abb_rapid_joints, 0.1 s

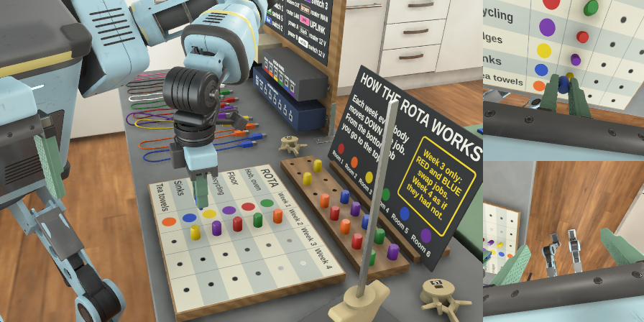R joints 151 27 -95 94 -64 97 -113, 492 -108 1044, 0 0 -100, 0 -100 0, 110. L joints -25 130 51 131 97 -67 133, 399 231 839, 0 1 -100, 87 -49 0, 16. Torso joints 322. Base. Camera 917 -196 1307, -60 62 -51, 72 69 -1
T_ROB_R: MoveAbsJ [151.4,27.3,-94.5,94.1,-63.9,96.9,-112.6], vmax, fine, tool0;
T_ROB_R: g_MoveTo 110.0;
T_ROB_L: MoveAbsJ [-24.8,130.4,50.6,130.9,97.2,-67.3,133.1], vmax, fine, tool0;
T_ROB_L: g_MoveTo 16.5;
Set_torso [322.4];
Set_base [0.0,0.0,0.0];

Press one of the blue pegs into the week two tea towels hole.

T_ROB_L: MoveAbsJ [-26.8,137.6,52.4,131.5,97.1,-64.1,140.6], vmax, fine, tool0;
T_ROB_L: g_MoveTo 0.0;
